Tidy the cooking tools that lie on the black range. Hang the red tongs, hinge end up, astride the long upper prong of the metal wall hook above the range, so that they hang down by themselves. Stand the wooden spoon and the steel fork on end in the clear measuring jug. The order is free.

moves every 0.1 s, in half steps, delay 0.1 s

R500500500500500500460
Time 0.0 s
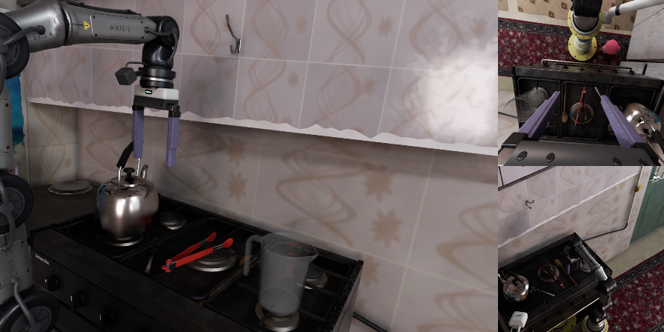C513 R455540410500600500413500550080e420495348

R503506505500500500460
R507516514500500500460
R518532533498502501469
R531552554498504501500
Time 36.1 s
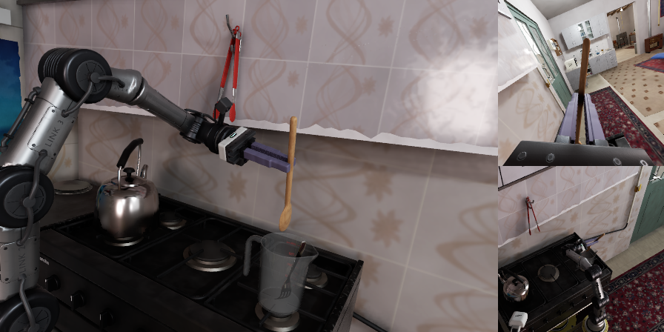C513 R523532399584513447447543427011e435501373

R505528497500490500500
R506548499500490500500
R506566499500490500500
R504578500
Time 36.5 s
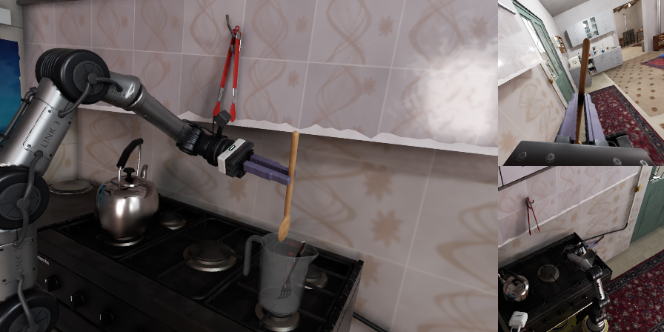C513 R525540399587513452452543424011e434501372

R501578502501498502500
R501578502
R501572502
R501564502
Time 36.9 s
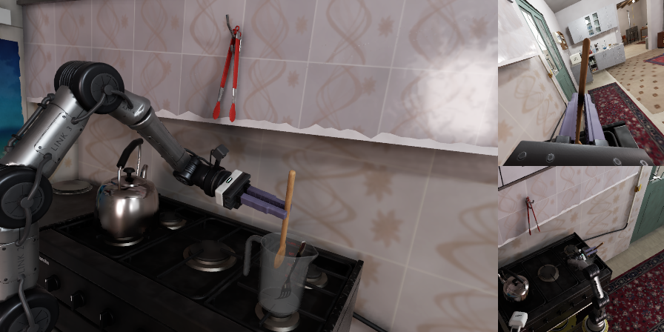C513 R525557399588513454453543423011e438505377

R499554503
R498544501
R500536500
R501524502
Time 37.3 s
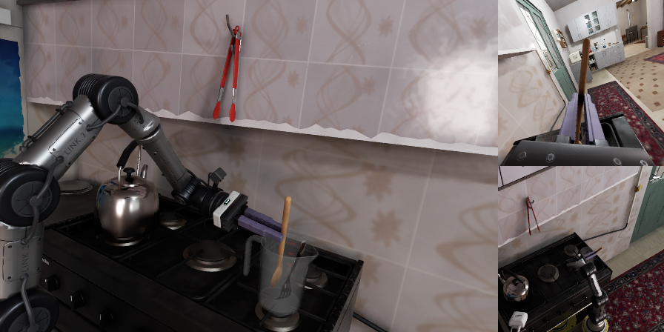C513 R525569399588513454453543423011e442509383

R501514502
R500506500
hold
hold
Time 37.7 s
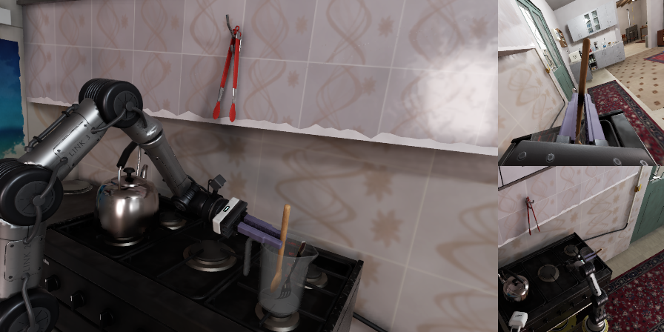C513 R525571399588514454453543423011e443511385

R500500500500500500517
hold
hold
hold
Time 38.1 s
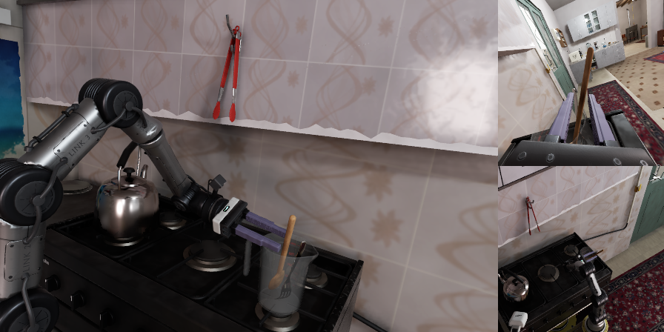C513 R525571399588514454453543423028e443510385

R498500501
R491496504
R478492511
R463480520
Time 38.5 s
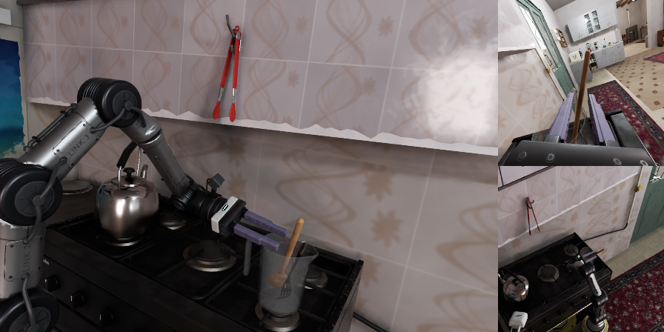C513 R524571400588513454453543423028e442510385

R449468527
R438452532
R433436535
R433420535
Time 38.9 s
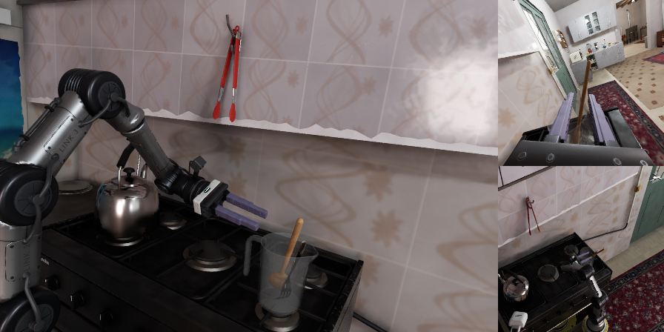C513 R511562406588514454453543423028e436508384

R436408533
R444406527
R455416522
R469440515
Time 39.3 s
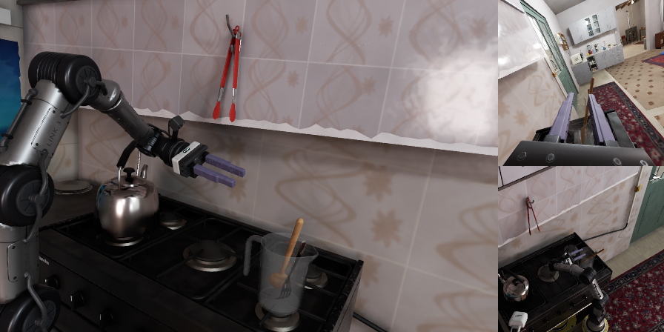C513 R498542413588514454453543423028e428503378

R482466509
R492486506499500498500
R499496503
hold
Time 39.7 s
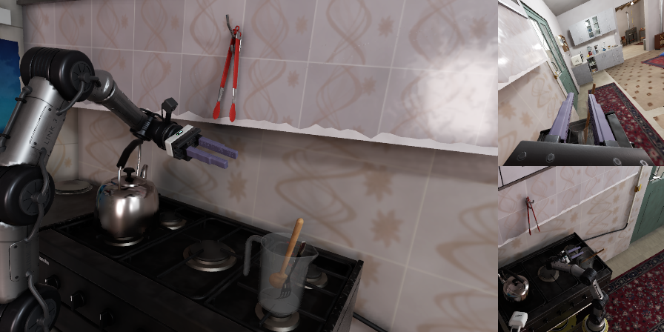C513 R494536415588513454453543423028e427501377

hold
hold
hold
hold
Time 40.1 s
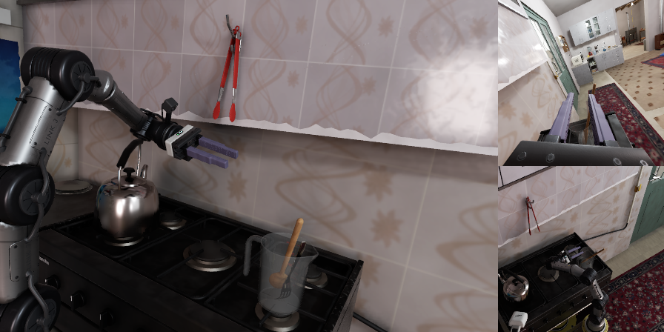C513 R494535415588513454453543423028e427501377

hold
hold
hold
